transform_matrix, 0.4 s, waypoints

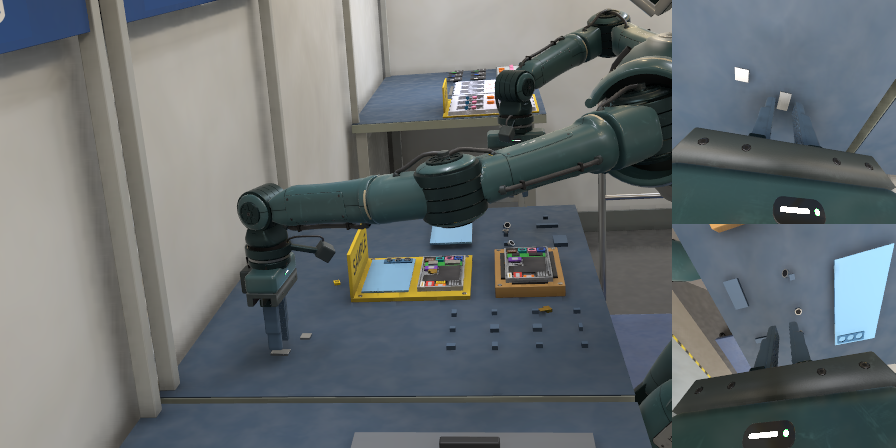R 380 -180 97, 0 0 -100, 94 34 0, 16. L 550 460 28, 0 -1 -100, -27 96 -1, 25. Base. Camera -207 1544 592, 49 -83 -29, -87 -48 -9
right matrix: -0.339 0.941 -0.001 0.380 0.941 0.339 0.004 -0.180 0.004 0.000 -1.000 0.097; gripper: 0.016
left matrix: -0.962 -0.272 0.001 0.550 -0.272 0.962 -0.006 0.460 0.001 -0.006 -1.000 0.028; gripper: 0.025
base: 0.000 0.000 0.000

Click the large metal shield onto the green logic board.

left matrix: -0.965 -0.263 0.001 0.550 -0.263 0.965 -0.005 0.459 0.000 -0.006 -1.000 0.013
